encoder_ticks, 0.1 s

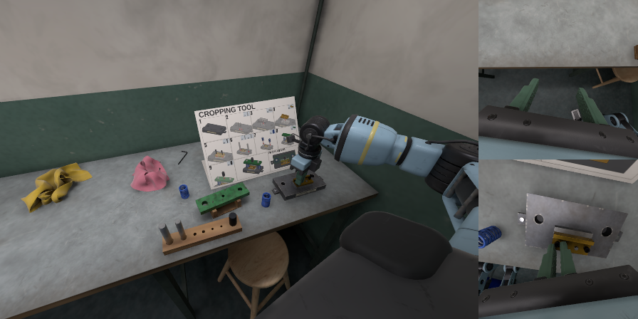R joints 78 73 -60 96 -100 86 9, 460 -485 64, 0 0 -100, 19 -98 0, 9. L joints 60 74 -35 127 -108 73 20, 461 330 146, 42 -20 -89, -44 -90 0, 68. Torso joints 426. Base. Head -32 39. Camera 176 -45 546, 66 -41 -63, -53 -85 0
2934,2882,1368,3139,907,3026,2154,9,2733,2894,1651,3494,814,2878,2276,68,426,0,0,2048,1684,2493

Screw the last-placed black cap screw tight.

2928,2882,1376,3141,905,3028,2219,0,2733,2893,1651,3494,814,2879,2276,68,426,0,0,2048,1685,2493
